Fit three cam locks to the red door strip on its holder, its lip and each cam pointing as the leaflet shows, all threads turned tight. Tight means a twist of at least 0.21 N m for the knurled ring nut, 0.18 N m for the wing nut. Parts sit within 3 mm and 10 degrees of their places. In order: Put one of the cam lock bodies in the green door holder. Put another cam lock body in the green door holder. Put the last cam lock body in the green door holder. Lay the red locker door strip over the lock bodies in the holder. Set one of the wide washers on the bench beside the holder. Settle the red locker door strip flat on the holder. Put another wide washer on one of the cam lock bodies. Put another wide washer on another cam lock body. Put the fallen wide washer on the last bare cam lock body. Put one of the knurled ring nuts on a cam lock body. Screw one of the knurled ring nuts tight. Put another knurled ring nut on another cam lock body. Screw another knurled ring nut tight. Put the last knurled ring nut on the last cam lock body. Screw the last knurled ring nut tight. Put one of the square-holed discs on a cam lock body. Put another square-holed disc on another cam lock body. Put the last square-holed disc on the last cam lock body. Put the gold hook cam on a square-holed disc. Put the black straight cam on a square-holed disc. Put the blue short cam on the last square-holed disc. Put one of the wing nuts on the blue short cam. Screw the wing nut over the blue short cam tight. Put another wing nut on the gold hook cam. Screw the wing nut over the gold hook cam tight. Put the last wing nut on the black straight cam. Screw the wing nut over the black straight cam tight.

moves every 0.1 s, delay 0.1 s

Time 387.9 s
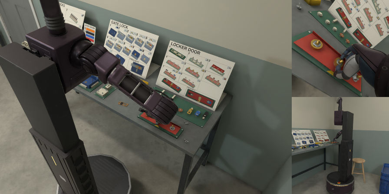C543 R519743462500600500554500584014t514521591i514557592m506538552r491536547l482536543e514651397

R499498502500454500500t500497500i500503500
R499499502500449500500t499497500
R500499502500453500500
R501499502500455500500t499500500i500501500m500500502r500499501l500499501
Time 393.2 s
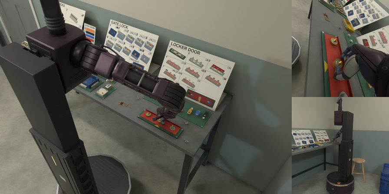C543 R519743463500600502458499591019t513517590i514561592m506537558r492535550l481534546e523643410

R499500500498446500500m500499503l501500501
R499502500499449500500i499500500l501500501
R499504501499454500500m500500502r500500502l500500501
R499504501499467500500l500500501
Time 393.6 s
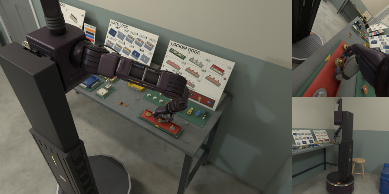C543 R519744463500600501410499543019t513517590i514561592m506536561r492535552l482534548e525645424

R499502501499480500500l500500501
Rr500500501
Rm500500501r500499501
R498500500
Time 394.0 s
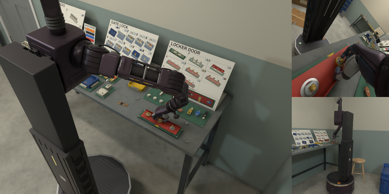C543 R519744463499600500403499526019t513517590i514561592m506537562r492535554l482534549e525646428

Rr500499502l501499501
hold
R499500500
Rt501505500i501495500
hold
Ri501495500
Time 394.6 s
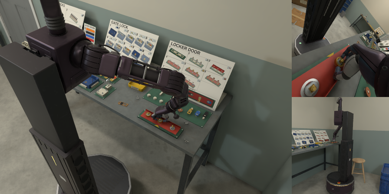C543 R519744463499600500403499526016t514519591i514559592m506537563r492534556l482533550e525646428

Rt500501499i500497498
Rt501509497i502489495m500500498r500500498l500500499
Rt501517493i503483491m500500497l500500498
Rt502520491i504481489r500500497
R499499500500502499500t502521491i504480489m500500497l500500498
R499499500500506500500t502521490m500500497r500500498l501500498
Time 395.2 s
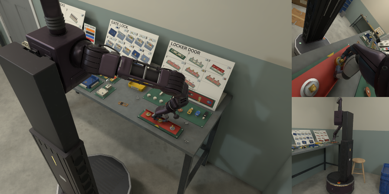C543 R519744463500600500404500526013t514521590i514557591m506537560r492534553l482533548e525646428

R499499500500510500500r500500498
R499500500500514500500t503521489i504479488m500500497r500500498l500500498
R499500500500519500500t503517492i503483491r500500498l500500498
R499500500500524500500t503512495i502487494m500500498r500500498
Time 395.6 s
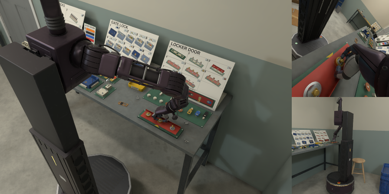C543 R519744463500600500409500541013t513521591i515557592m506537556r492534551l482533546e525645424

R500500499500527500500t503515494i501485493m500500498r499500498l500501498
R499500499500528500500t504517492i499483491m500500498r499500498
R499500500501527499500t505519491i502481490r500501498
R499500500500527500500t505522489i502479488m500501499l500501499
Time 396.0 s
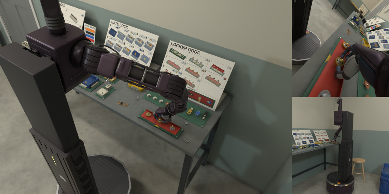C543 R520744463500600500433500574013t512521591i518557592m506537554r491534548l482534543e524644416

R499500500500527500500t505523488i501478486m500501499r500501499
R499500500500528500500r500501499
R499500501500527500500
R499500501500526500500
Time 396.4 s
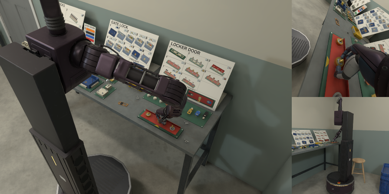C543 R520744463500600500460500592013t512521591i515557592m506538553r492535547l482535543e522644409

R499500501501517500500
hold
hold
Rt508523488r499501500
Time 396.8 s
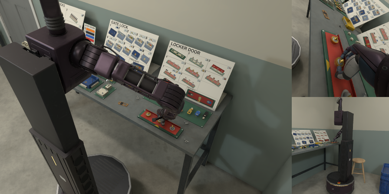C543 R519744463500600500479500598013t511521591i515557592m506538553r492535547l482535543e521644406

hold
hold
R499500502500496500500t504513495i501488495
R499499502500490500500t499500500i500499500r501499500
R499499503500475500500t499498500i500502500
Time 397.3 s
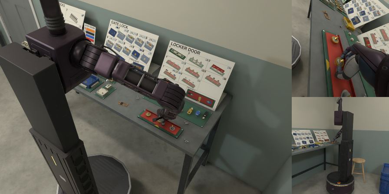C543 R519744463500600500473500596013t511521591i515557592m506538553r491536547l482535543e522644407

R498500502500461500500t498495501i500504500
R499500502500452499500i500504499
R499500501500450499500t499497500i500503500
R499500500499450500500t501500499i500502500m500499502r500500501l500500501
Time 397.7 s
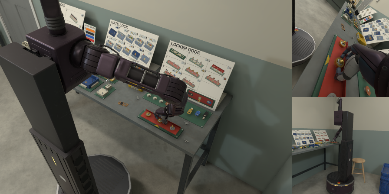C543 R519744464500600501424499565020t510516592i515561592m506538553r492535547l482535543e524645418

R499500500499453500500t502501499i499501500m500499506r500498503l500498504
R499499500499468500500t503501499m500498506r499499505l500499503
Rm500499506l501498503
Rt502500500m500500504r500500502l500499504
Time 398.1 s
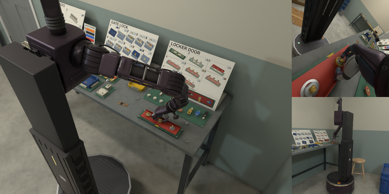C543 R519744464500600500403500526019t512517591i514562592m506536559r492534552l482533546e525646427

Rt501500500r500500502
hold
Rr500500502
Rm500500501r500500502
hold
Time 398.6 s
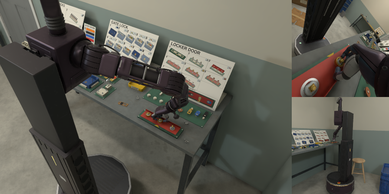C543 R519744463500600500403500526019t513517591i514562592m506536562r492534555l482532549e525646427

R499499499
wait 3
Rt501505500i501495500
hold
Ri501495500
